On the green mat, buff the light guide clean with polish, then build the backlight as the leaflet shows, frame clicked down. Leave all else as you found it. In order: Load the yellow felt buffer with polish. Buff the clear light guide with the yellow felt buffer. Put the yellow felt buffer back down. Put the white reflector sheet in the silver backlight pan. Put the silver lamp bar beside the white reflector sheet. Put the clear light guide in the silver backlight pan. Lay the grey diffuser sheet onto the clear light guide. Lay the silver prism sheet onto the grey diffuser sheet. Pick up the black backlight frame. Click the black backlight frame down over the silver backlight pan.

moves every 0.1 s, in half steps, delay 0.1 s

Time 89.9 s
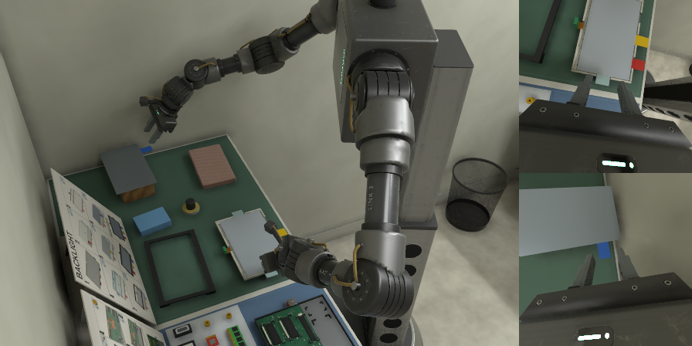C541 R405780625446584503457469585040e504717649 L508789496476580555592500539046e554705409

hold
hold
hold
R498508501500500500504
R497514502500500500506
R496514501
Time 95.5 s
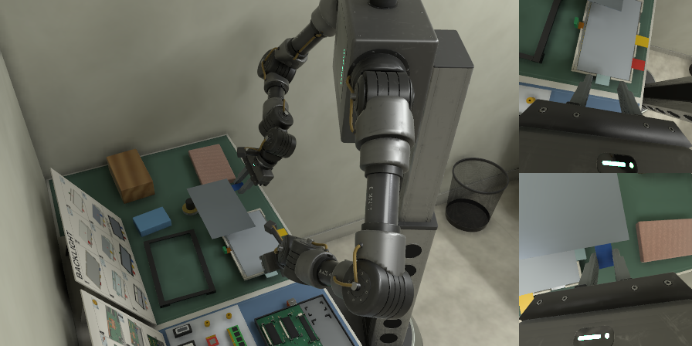C541 R482788569443582504462470587025e512727642 L508789496476580555592500539046e554705409

R583538443
R575538449
R560534460500502500500
R544530472
R524526485
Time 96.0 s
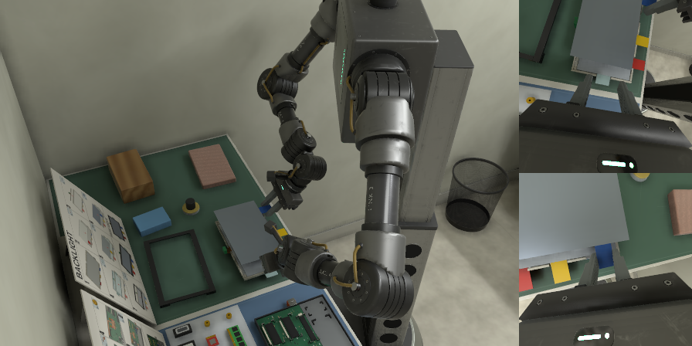C541 R504799554443582505463469588025e513731622 L508789496476580555592500539046e554705409

R509520496
R500512500
R500506500
R500502500
hold
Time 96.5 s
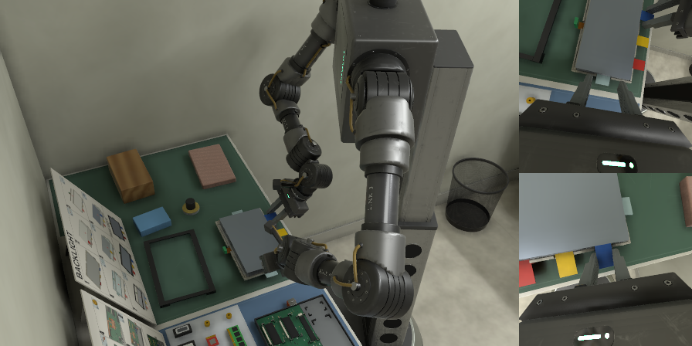C541 R507803552443582505463469588025e514732618 L508789496476580555592500539046e554705409

hold
R498502501
R498506501498500501500
R500510500
R500508500499498498500
R501506502500498497500
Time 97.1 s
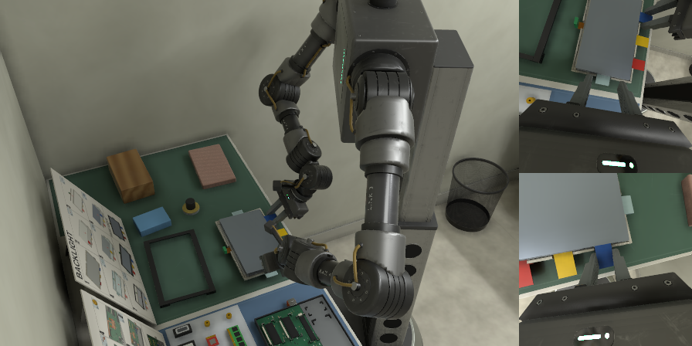C541 R507805552443582504463470588025e514732618 L508789496476580555592500539046e554705409

R501504504502500496500
R501502502502500496500
R502500499502500496500
R500500497502500496500
R500500500
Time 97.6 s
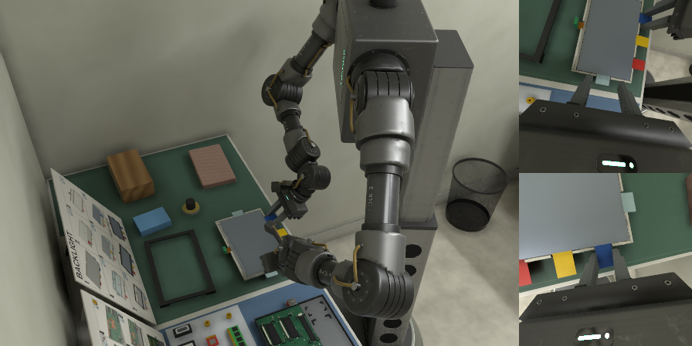C541 R507805552445584505462470587025e516733619 L508789496476580555592500539046e554705409

R500500500500500497515
hold
hold
hold
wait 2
R501490502
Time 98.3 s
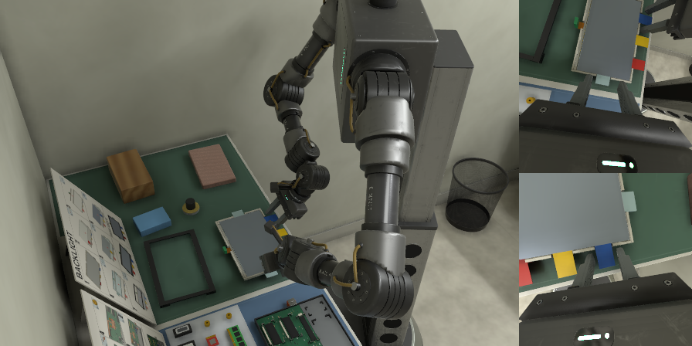C541 R507805552447584506461470587040e517734620 L508789496476580555592500539046e554705409

R503476500
R506456501
R507438500e494496509
R509422498e494496509
R509418498e498498507
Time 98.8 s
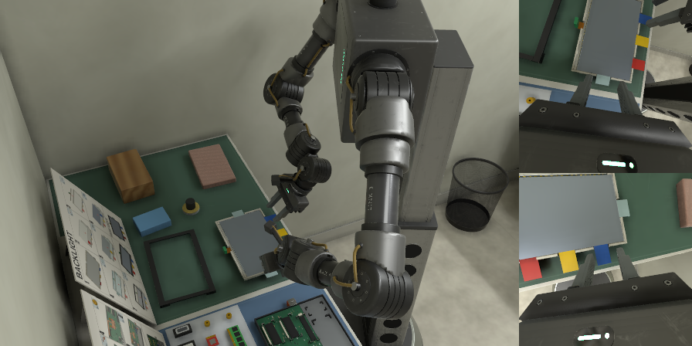C541 R508797552447585505461470587040e517734622 L508789496476580555592500539046e554705409

R506434501e500500503
R501456502
R500478500
hold
hold
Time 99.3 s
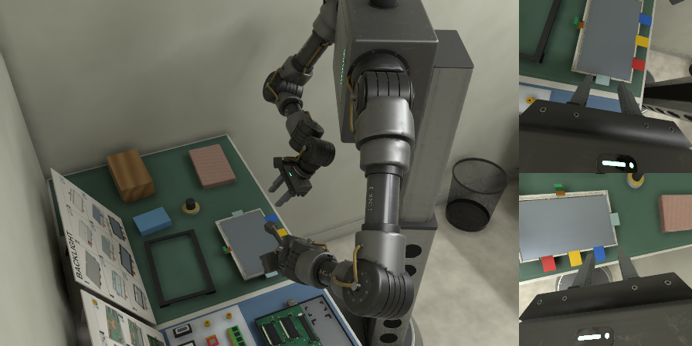C541 R510782552447585505461470587040e517734623 L508789496476580555592500539046e554705409

hold
hold
B500500495
B500500481
B500500463
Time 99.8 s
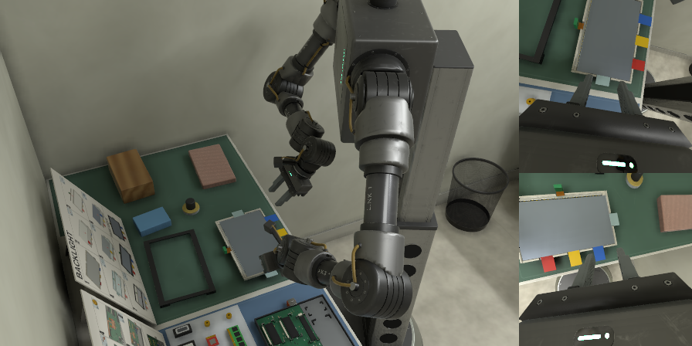C541 R510782552447584506463470588040e517734623 L508789497477580556592500538046e553705409

B500500450
R498500504 L498500504 B500500446
B500500450
R501500502 B500500463
B500500482
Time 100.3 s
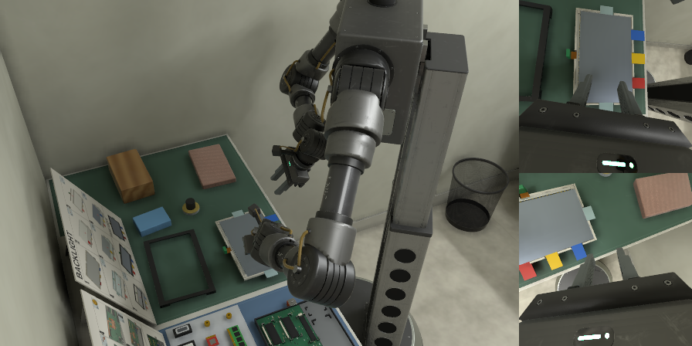C541 R511782566449584516479470593040e530734633 L499789512487580559598500521046e529705416

hold
R499500496 L502500496
hold
R500500500
hold
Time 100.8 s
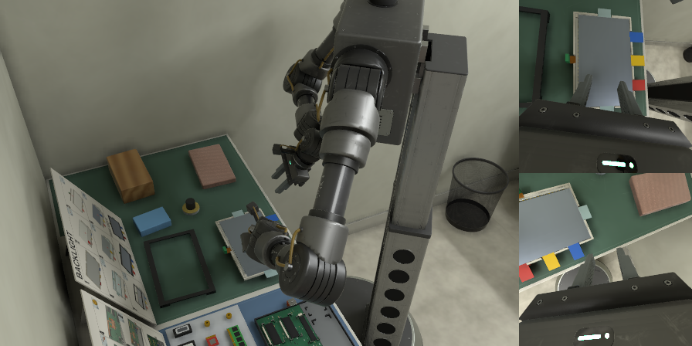C541 R511782566449584517480470593040e533734635 L498789512488580559598500519046e525705418

hold
hold
hold
hold
L498500504
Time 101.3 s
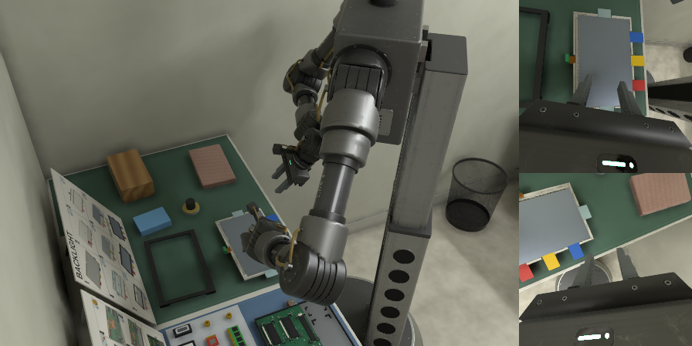C541 R511782566449584517480470593040e533734635 L498789512488580559598500520046e525705417

L494502509500500497500
L490502513e477504510
L485502516501502494500e468504514
L480504520500502493500e462504519
L477504522500502493500e457506522
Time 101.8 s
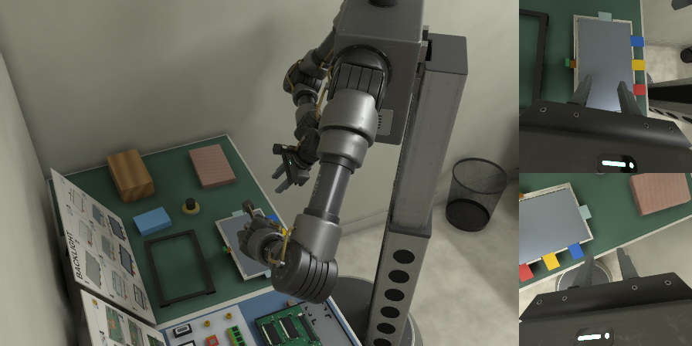C541 R511782566449584517480470593040e533734635 L496789515491580559598497519046e521706419

L472502523498502491500e449502525
L468502521496502491500e443498527
L461500521494502492500e436494531
L456500518491502492500e432490533
L450496513490502493500e429482535
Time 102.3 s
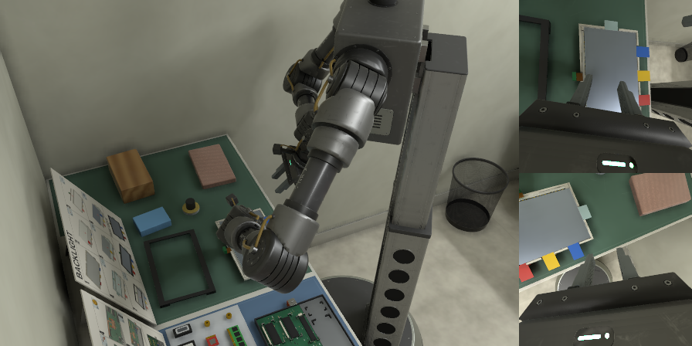C541 R511782566449584517480470593040e533734635 L488790521498582557598490517046e508706426

L446492508487502492500e427476537
L441490501485502494500e425466536
L436486495484500495500e426460538
L430480487480498497500e429452535
L430476483479496498500e436450535
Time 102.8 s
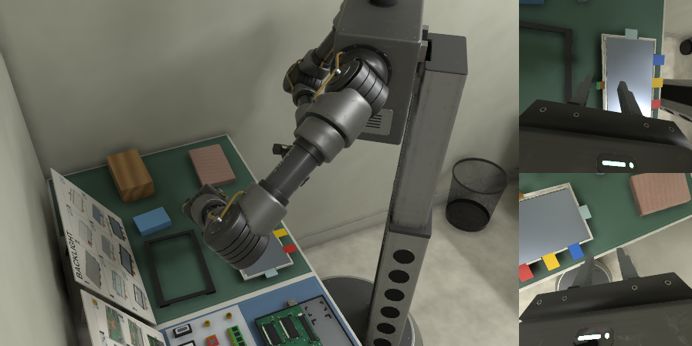C541 R511782566449584517480470593040e533734635 L472788522503589546597487518046e489699436

L426472478478494501500e441444531
L427470472478492501500e446442531
L429466468480492503500e452442529
L434464469480492503500e459444525
L441466471481492504500e467448522
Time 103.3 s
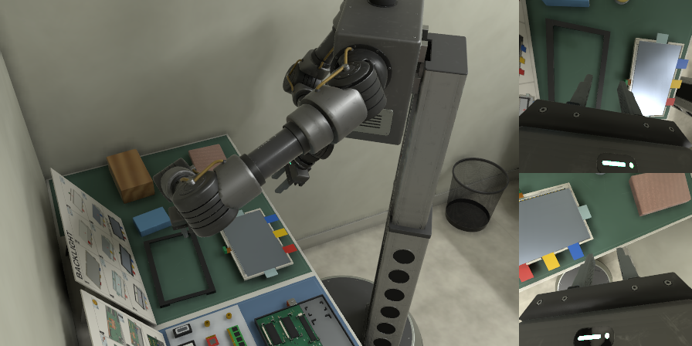C541 R511782566449584517480470593040e533734635 L453780515500596529596492526046e474685444

L448468474484492505500e474456519
L456470475488492504500e481462514
L468476481491494504500e486470511
L479484486492496503500
L490492493
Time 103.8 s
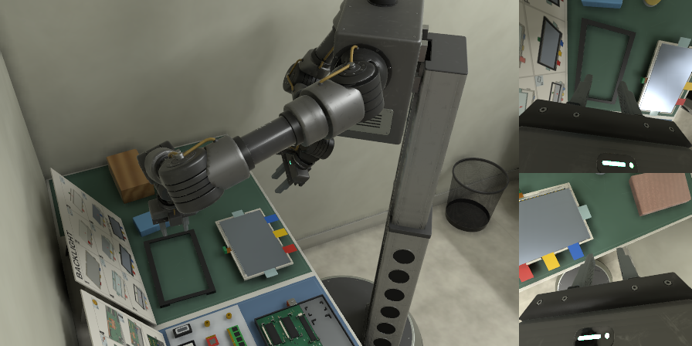C541 R511782566449584517480470593040e533733635 L442772509494598517594500533046e468673448

hold
hold
hold
L501506502500500500504
L500514500500500500516
L500526500
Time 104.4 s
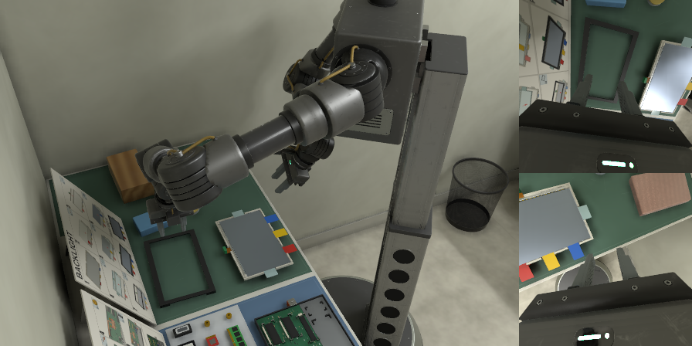C541 R511782566449584517480470593040e533734635 L441773509494598516594500534046e467673449

L500536500500500500523
L500544500
L501548502500500500510
L502544499
L500536500500500500506
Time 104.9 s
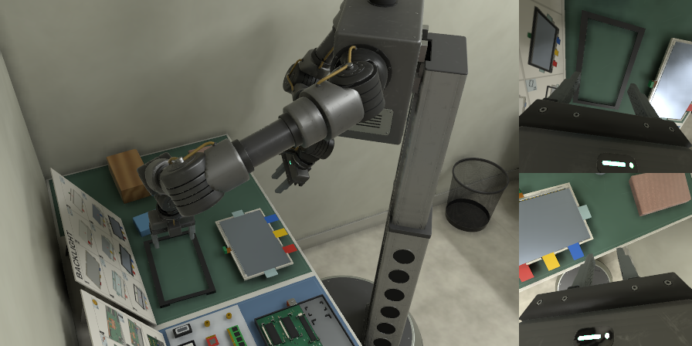C541 R511782566449584517480470593040e533734635 L441783509495599516594500534086e468679452

L500530500
L500522500
L502514499
L501506502
L500504500
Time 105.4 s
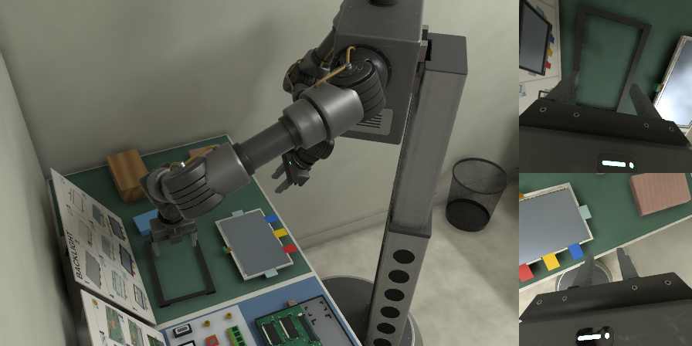C541 R511782566449584517480470593040e533734635 L441789509495599516594500533092e468683454

L500502500501500502503
L500502500
hold
hold
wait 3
L500508500
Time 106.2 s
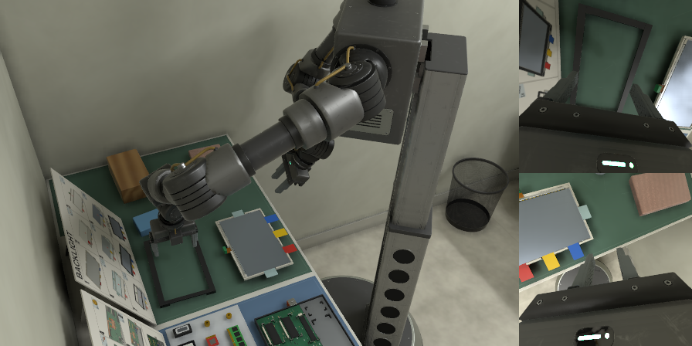C541 R511782566449584517480470593040e533734635 L441790509494598517594500533095e468684454

L500518500
L502534499
L503546500
L503552500
L500550500
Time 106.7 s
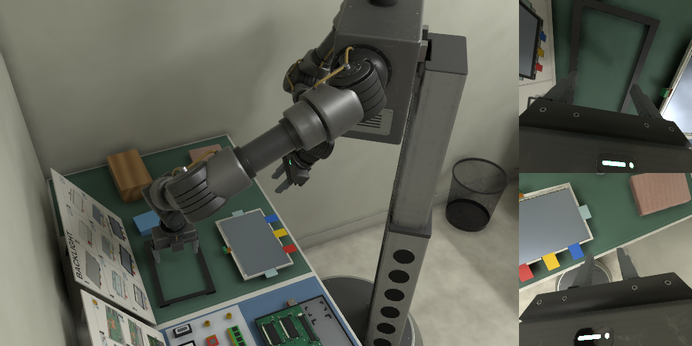C541 R511782566449584517480470593040e533734635 L441796508494598517594500533095e469688456

L500540500
L500530500
L500520500
L500514500500498500513
L500506500
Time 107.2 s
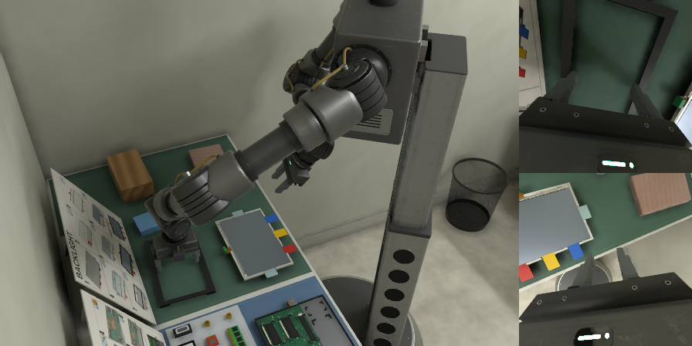C541 R511782566449584517480470593040e533734635 L441807508494598517594500533095e470694460

hold
hold
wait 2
L500490500
L503476500
L514458505
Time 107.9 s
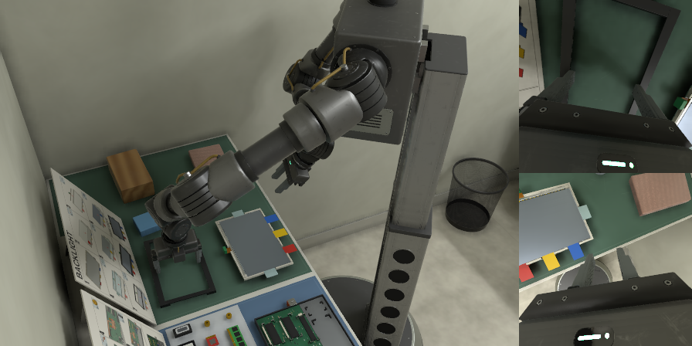C541 R511782566449584517480470593040e533734635 L441807508494598517594500534104e470694460

L528444511
L550434520499498498500e496462471
L568428527e497462472
L579432529500498500500e499470478
L581438532500496500500
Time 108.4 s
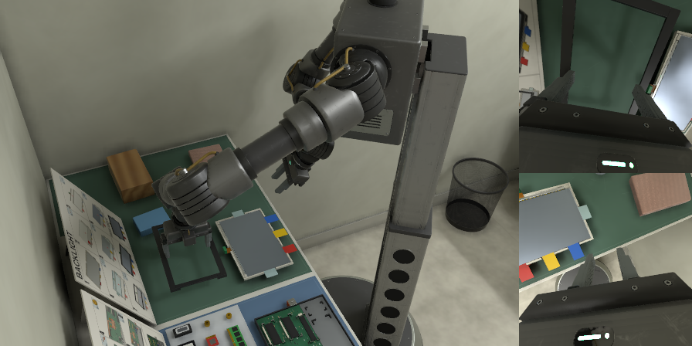C541 R511782566449584517480470593040e533734635 L451792512494599516594500535104e470686453

L587444533
L589450536502496499500
L593460538
L595474537499498498500
L590494533499498498500
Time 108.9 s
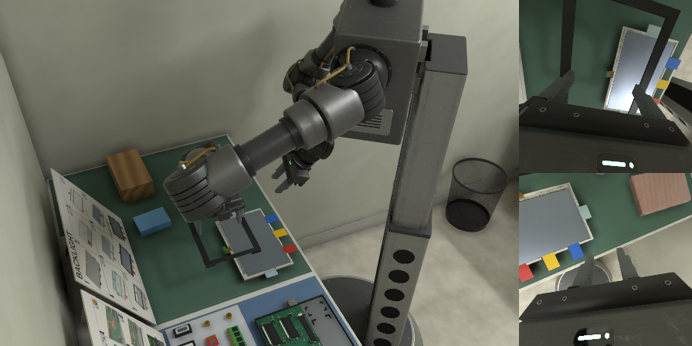C541 R511782566449584517480470593040e533734635 L473778520493598517592500538104e469683453

L578510531
L564518525500498500500
L549518519500498500500
L530516510
L514514505
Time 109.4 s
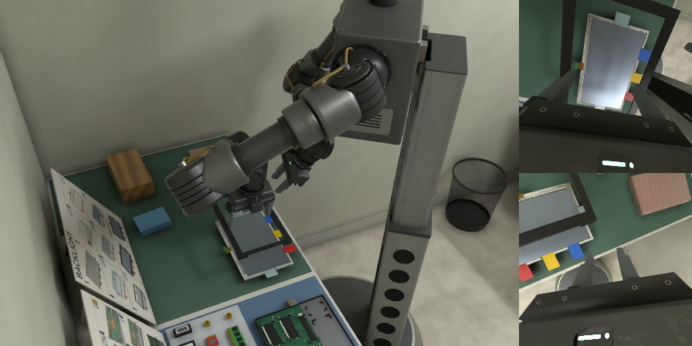C541 R511782566449584517480470593040e533734635 L492779527493598516592500540104e467692464

L504510502
hold
L500500500
hold
hold
L500508500e500500503
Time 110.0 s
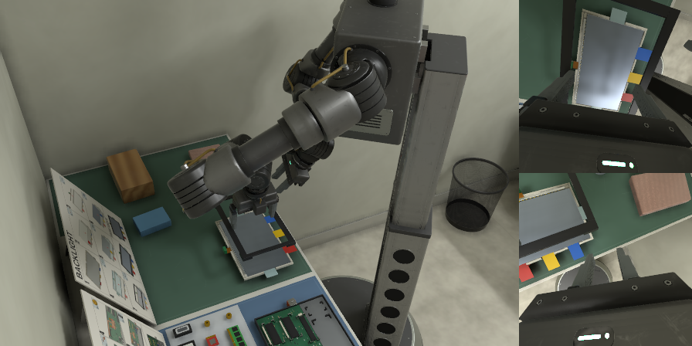C541 R511782566449584517480470593040e533734635 L494781528493598516592500540104e468694465

L500518500
L503532500500500503500
L504544499501500504500
L504548499502500506500
L502546499
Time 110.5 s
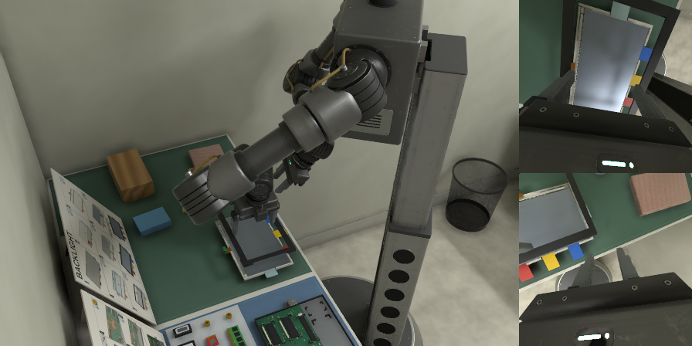C541 R511782566449584517480470593040e533734635 L494789528491598516592502540104e470698464

L502538499501500504500
L502530499
L500518500
L501512502501500502500
L500510500
